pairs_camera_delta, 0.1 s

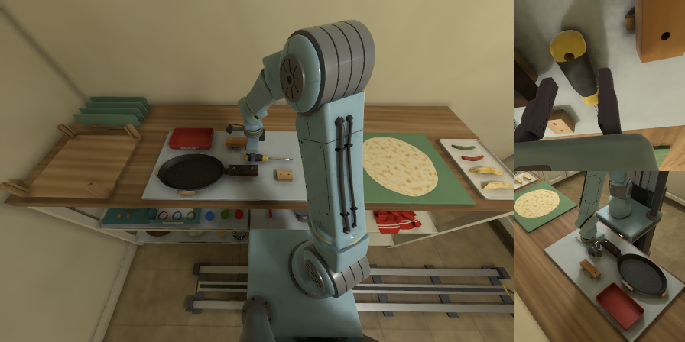R -14 -92 701, -1 56 83, 2 -83 56, 46. Camera 590, 0 -55 -83

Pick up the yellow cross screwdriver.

position x=+1 y=+11 z=+13
